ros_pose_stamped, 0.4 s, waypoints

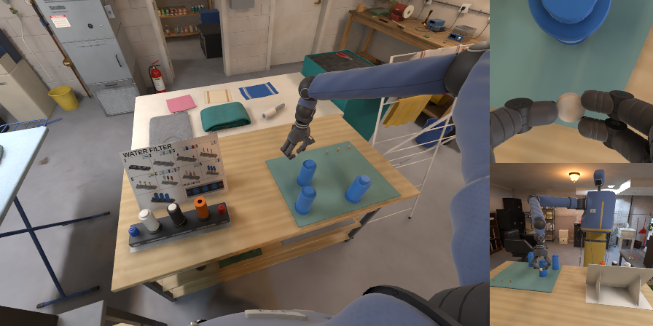R 817 -382 132, 1 0 -100, -35 94 0, 20, tips 0 -25 159, 15 18 160, -15 18 160. Head -9 48. Camera 136 -22 879, 66 -10 -74, -16 -99 0
pose: {position: {x: 0.8166, y: -0.3818, z: 0.1316}, orientation: {x: -0.179, y: 0.984, z: -0.001, w: 0.005}}
gripper: {position: 0.0203}
thumb: {thumb_x: 0.0000, thumb_y: -0.0245, thumb_z: 0.1587}
index: {index_x: 0.0152, index_y: 0.0185, index_z: 0.1599}
middle: {middle_x: -0.0152, middle_y: 0.0179, middle_z: 0.1602}
head: {pan: -0.161, tilt: 0.835}

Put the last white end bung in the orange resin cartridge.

pose: {position: {x: 0.7571, y: -0.2483, z: 0.1663}, orientation: {x: -0.152, y: 0.988, z: -0.001, w: 0.003}}
gripper: {position: 0.0058}
thumb: {thumb_x: 0.0000, thumb_y: -0.0227, thumb_z: 0.1581}
index: {index_x: 0.0152, index_y: 0.0173, index_z: 0.1594}
middle: {middle_x: -0.0152, middle_y: 0.0141, middle_z: 0.1583}
head: {pan: -0.160, tilt: 0.833}
